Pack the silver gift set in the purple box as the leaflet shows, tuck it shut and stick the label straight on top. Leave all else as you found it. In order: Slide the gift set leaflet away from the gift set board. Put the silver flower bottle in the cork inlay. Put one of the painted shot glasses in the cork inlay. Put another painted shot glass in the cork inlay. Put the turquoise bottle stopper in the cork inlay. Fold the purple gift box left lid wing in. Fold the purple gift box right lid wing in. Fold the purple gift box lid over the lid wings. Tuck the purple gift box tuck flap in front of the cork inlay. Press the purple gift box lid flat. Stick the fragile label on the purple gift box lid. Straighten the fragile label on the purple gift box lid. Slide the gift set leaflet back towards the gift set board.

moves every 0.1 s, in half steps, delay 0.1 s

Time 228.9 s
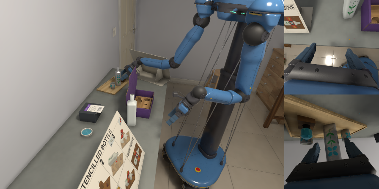C531 R458677615426564479527500404066e571625591 L547663452441581499526520594094e655631478

R496504499500500500460
R502498500500500500460
R502498500500500500490
R500498500500500500490
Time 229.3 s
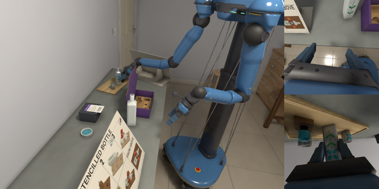C531 R457678614426564479527500404045e570624591 L546663452441581499526520594094e655631478

R500498500500500502490
hold
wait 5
R500496502
hold
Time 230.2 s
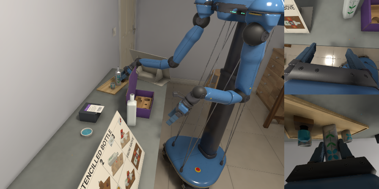C531 R457678614426564479527500404045e571625591 L546663452441581499526520594094e655631478

hold
hold
R510466498497504497500
R521438493494510491500
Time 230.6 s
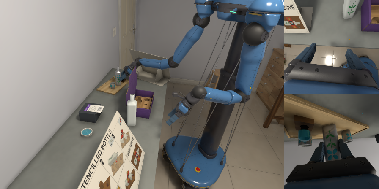C531 R458677614426564479527500404045e571624591 L546663452441581499526520594094e655631478

R553444483486522479500
R586462472477534467500
R603470466472540464500
R606474463472542462500
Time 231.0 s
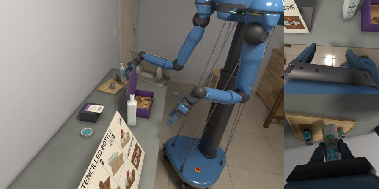C531 R474666609438577485501481402045e583629584 L546663452441581499526520594094e655631478

R607476459471542460500
R606476455471542460500
R602478448472542462500
R596478439470542462500
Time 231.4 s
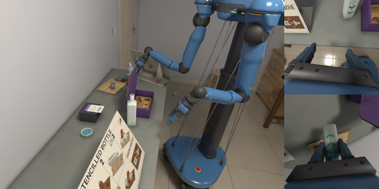C531 R497660599458589484463467413045e593632579 L546663452441581499526520594094e655631478

R585478427468544463500
R570478417467544465500
R553484406465544467500
R540490395464544470500
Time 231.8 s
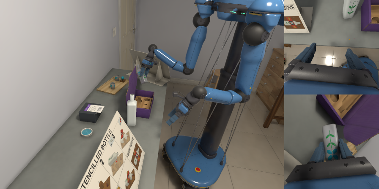C531 R513656581474593473428463441045e598632576 L547663452441581499526520594094e655631478

R523498385464544470500
R507506379464544470500
R491516374464544472500
R481524373465542474500
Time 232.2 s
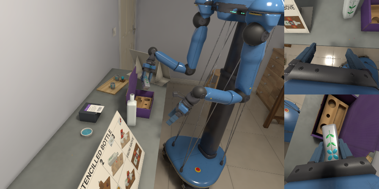C531 R514658555482588456407470478045e600632575 L547663452441581499526520594094e655631478

R471528375465540476500
R468528380467538475500
R470524396472534478500
R476520419478526485500
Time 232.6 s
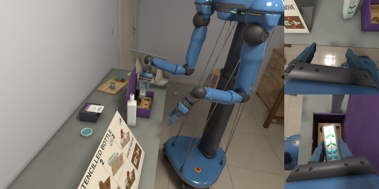C531 R508664530483579441401487511045e596632573 L546663452441581499526520594094e655631478

R485510454488516493500
R495502487495506497500
R502498500
hold
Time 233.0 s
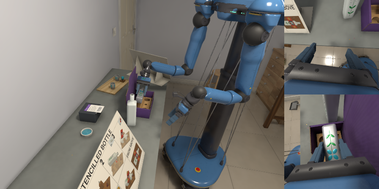C531 R506666524482576438402491518045e595632573 L546663452441581499526520594094e655631478

R498502500
R486522501
R476544502498500500500
R478552501
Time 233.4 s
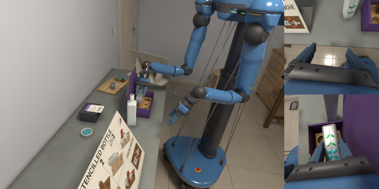C531 R504669524482576438402491518045e594632573 L547663452441581499526520594094e655631478

R484548502
R493542504500500500500
R497536503
R498530500
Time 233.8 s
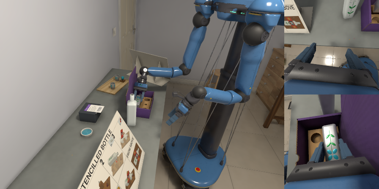C531 R501680524482576437402492518045e591631572 L546663452441581499526520594094e655631478

R500526500500500500510
R500514500500500500508
hold
hold
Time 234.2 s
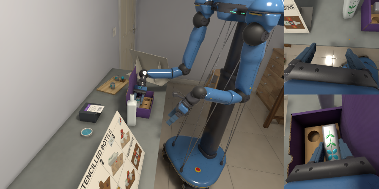C531 R500685524482576437402492518045e590631572 L546663452441581499526520594094e655631478

R502498501
hold
hold
hold
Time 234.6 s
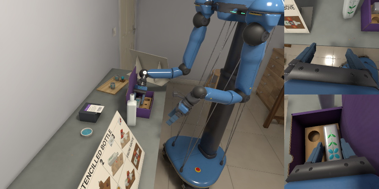C531 R501685524482575437402492518053e590631572 L547663452441581499526520594094e655631478

hold
hold
R506468499
R513438503500502500500
R522436532500510498500
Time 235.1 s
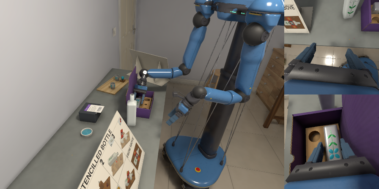C531 R501682524482576437402492518053e591631572 L546663452441581499526520594094e655631478

R532450562501516496500
R539466589501522496500
R539478608501526496513
R537486616500528494500
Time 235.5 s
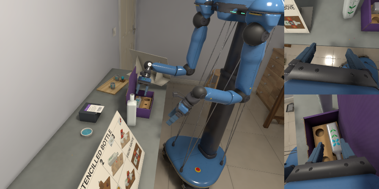C531 R509670540475576440405494531053e604632574 L546663452441581499526520594094e655631478

R531488618500528494500
R519490619501528496500
R503492621501528496500
R476494617501530496500
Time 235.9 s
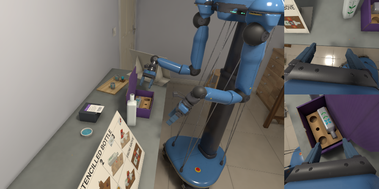C531 R514667563467577446413497549066e610632573 L547663452441581499526520594094e655631478

R447496610501530498500
R420498594501528498500
R401498576501526498500
R388496555502526500500
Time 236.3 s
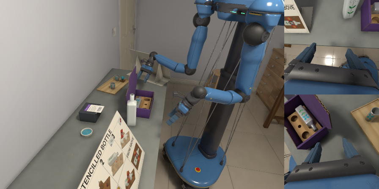C531 R501666588457578455427499568066e594632579 L547663452441581499526520594094e655631478

R382496538500526502500
R378498522499526502500
R375498512498526500500
R375500502498526500500
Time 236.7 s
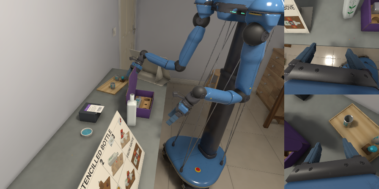C531 R478666595450578462439499579066e580629585 L546663452441581499526520594094e655631478

R378500497499524502500
R396500497499522502500
R419500496500518502500
R456500497500510502500
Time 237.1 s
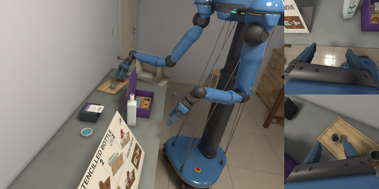C531 R451666595443577471456501590066e559620588 L546663452441581499526520594094e655631478

R485498499
hold
hold
R493526498500502500500
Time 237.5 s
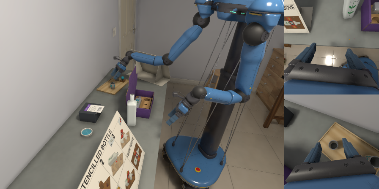C531 R447666595442577473458500591066e558619588 L547663452441581499526520594094e655631478

R484550496
R484554494
R488550495502500500460
R491546496502500500460
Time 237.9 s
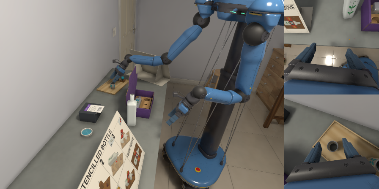C531 R444675594442577473459501591066e555617588 L546663452441581499526520594094e655631478

R493542496500500502460
R496524499
R500508500
R500498500500502500460
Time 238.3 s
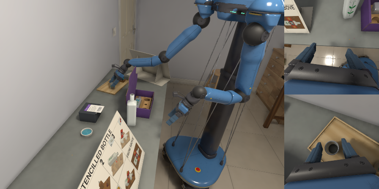C531 R443683593441576473458500591046e551614589 L546663452441581499526520594094e655631478

R500498500500500500460
hold
hold
hold
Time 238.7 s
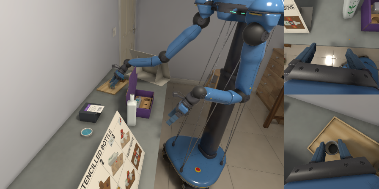C531 R443683593441576473458500591040e550614589 L546663452441581499526520594094e655631478

hold
R502468500
R510438500500498500500
R543440500500490498500
R579454501500480498500
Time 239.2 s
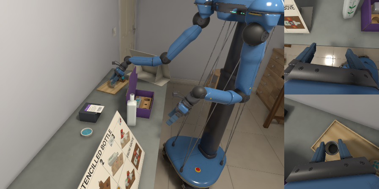C531 R444675593442576473457500590040e554616588 L546663452441581499526520594094e655631478

R603466501500474498500
R615474498500472498500
R618480495500472498500
R620480493501472498500
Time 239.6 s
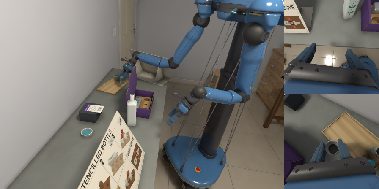C531 R471667593450577462439500579040e574627586 L547663452441581499526520594094e655631478

R620480487501472498500
R618480479499472496500
R615480467497470497500
R609480450498468499500
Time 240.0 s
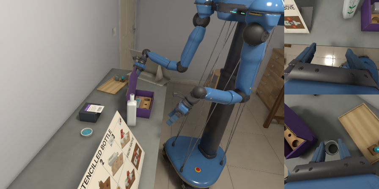C531 R497662589460578453424500565040e590631581 L546663452441581499526520594094e655631478

R596482431498468499500
R579484410498468499500
R558490395498466500500
R539496385496466501500
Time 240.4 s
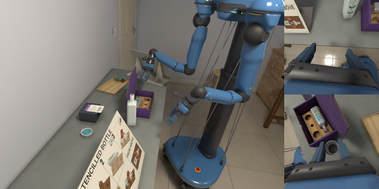C531 R513659573470578445412501548040e600632576 L547663452441581499526520594094e655631478

R524506383496468501500
R517518387496468501500
R514528406499472502500
R509532430499478502500
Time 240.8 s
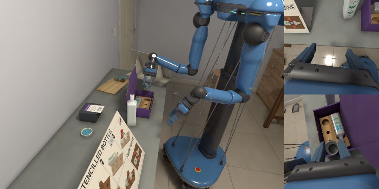C531 R518662547485577438403500524040e605632574 L546663452441581499526520594094e655631478

R506522459498488500500
hold
hold
hold
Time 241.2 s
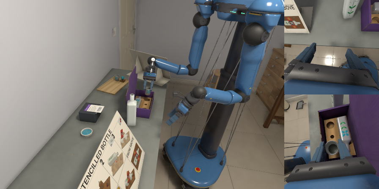C531 R519665542488577437402500519040e605632574 L546663452441581499526520594094e655631478

hold
hold
R498502500
hold
hold
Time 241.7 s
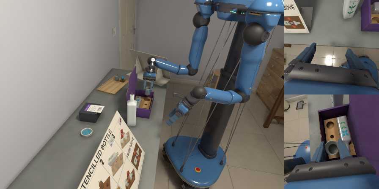C531 R519665542488577437402500519040e605632574 L546663452441581499526520594094e655631478

hold
R502522501
R502546501
R500550502
R500546502
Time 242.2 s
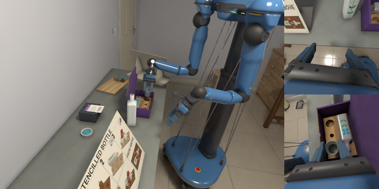C531 R519670542488577437402500519040e605632574 L547663452441581499526520594094e655631478

R502538501
R502532500
R500528500
R500524500500500500510
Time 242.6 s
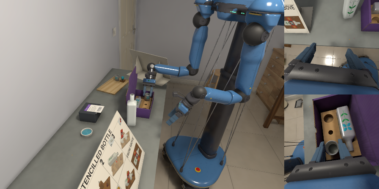C531 R519679542488577437402500519040e606632574 L546663452441581499526520594094e655631478

R500514500
hold
hold
hold
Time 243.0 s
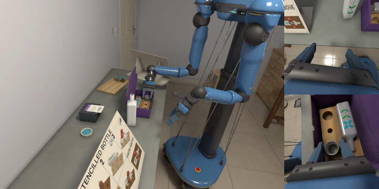C531 R519683542488577437402500519050e605632574 L546663452441581499526520594094e655631478

hold
R500466500
R501436504502496501500
R499434519509478512500
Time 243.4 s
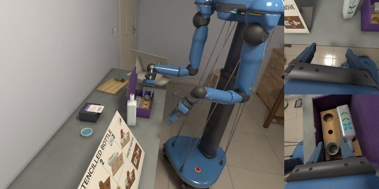C531 R519678542488577437402500518050e606632574 L546663452441581499526520594094e655631478

R496444534517458520500
R494462549525444527500
R492478558528436530516
R491492564529432532500
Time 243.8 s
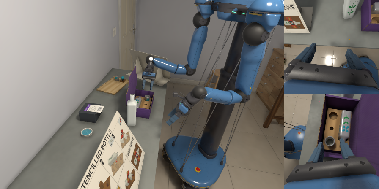C531 R518667551494584446403483484050e601632574 L547663452441581499526520594094e655631478

R490502566529432532500
R490510568528432530500
R488514569530430530500
R486514569529428526500
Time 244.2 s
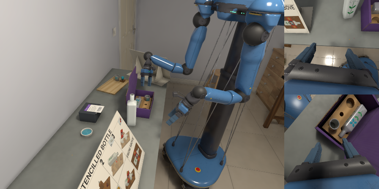C531 R516669567496594466437471428066e595632576 L547663452441581499526520594094e655631478

R483514572530428521500
R479512573529428517500
R476508570530428513500
R472504569531426509500
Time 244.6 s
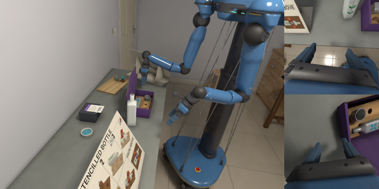C531 R511671583497599485489485402066e590631577 L546663452441581499526520594094e655631478

R463500567530426505500
R456498564530426503500
R449496562531426501500
R443496560533426498500
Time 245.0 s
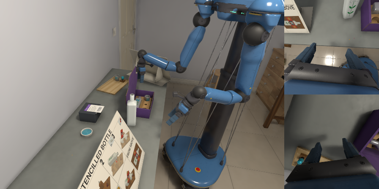C531 R502671598497600506545507411066e580629579 L547663452441581499526520594094e655631478

R438494557533428498500
R435492555530428497500
R433492554532426496500
R429492553532426496500
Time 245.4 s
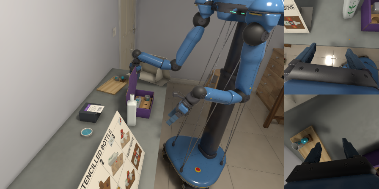C531 R490670609492597524581520445066e573627580 L546663452441581499526520594094e655631478

R428492551532428496500
R428492551532428496500
R428492549532426496500
R427490547532426496500
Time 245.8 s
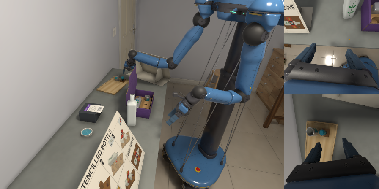C531 R474668620479590539597522502066e566624582 L546663452441581499526520594094e655631478

R429492545530426497500
R430492542530426497500
R434492539532428496500
R442494533528436497500
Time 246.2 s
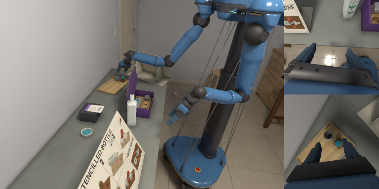C531 R457667631457580541577509563066e559620586 L546663452441581499526520594094e655631478

R454496524522446499500
R474498513513468501500
R491498504504488501500
hold
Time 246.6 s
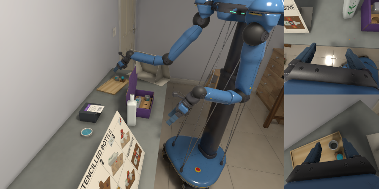C531 R451666635448577537557500582066e558618589 L546663452441581499526520594094e655631478

hold
R497524503499502502500
R490550509
R490556509
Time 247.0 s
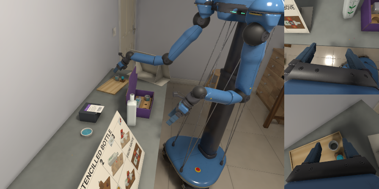C531 R450670635447577537558501581066e557618589 L547663452441581499526520594094e655631478

R491550506500500500460
R491546506500500500460
R493542506500500500460
R495524503500500500460
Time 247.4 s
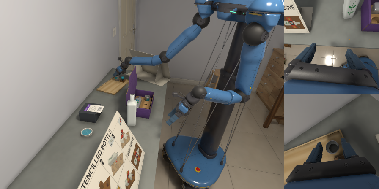C531 R448682637447577537558500581045e551614592 L546663452441581499526520594094e655631478

R498508500500500500460
R502502500500500500490
R502502500500500500490
R500502500500500500490
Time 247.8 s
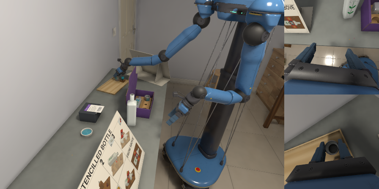C531 R447683638447576537558500581040e550613592 L547663452441581499526520594094e655631478

hold
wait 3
R500468500
R503434497
R512412481503496503500
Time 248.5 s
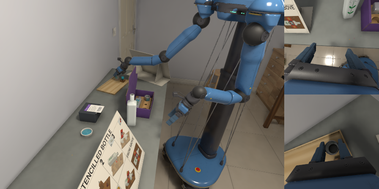C531 R447678638447576537558500581040e552614591 L546663452441581499526520594094e655631478

R530410462505490505500
R558428444505488503500
R585454436504490501500
R600476432504490499500
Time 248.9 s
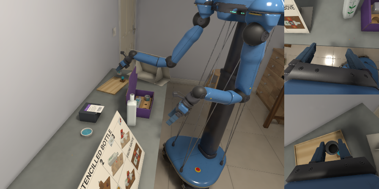C531 R457662628443574536552499585040e564623586 L546663452441581499526520594094e655631478

R604486431501490498500
R604492431501492496500
R604494429501492496500
R603496425501492496500
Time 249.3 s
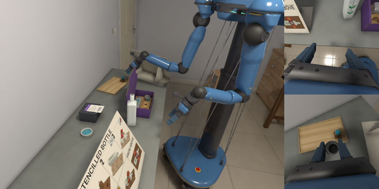C531 R480659613442575533547497588040e587631578 L546663452441581499526520594094e655631478

R602498423501492496500
R595500417501490496500
R586500408499490496500
R569502398500490498500
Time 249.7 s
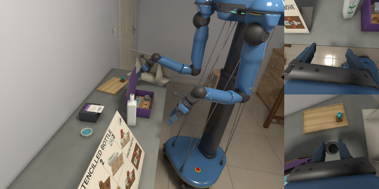C531 R501658595442576530540495591040e610632574 L547663452441581499526520594094e655631478

R552502386498490499500
R531504377498490499500
R516506372496490501500
R503506371496488501500
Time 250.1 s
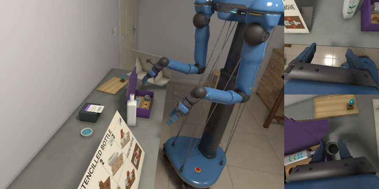C531 R512659569441577525534495594040e621631579 L547663452441581499526520594094e655631478

R499510370496488501500
R496512369496490501500
R494512370496490501500
R492514370496490501500
